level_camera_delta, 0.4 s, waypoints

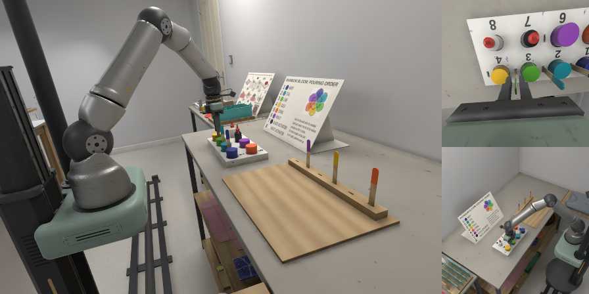R -47 291 1079, 2 100 -3, 26 -4 -96, 16. Base. Camera 383, -4 33 94, 99 11 0

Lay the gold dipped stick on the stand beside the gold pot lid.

R499494501501500501504 B500500500
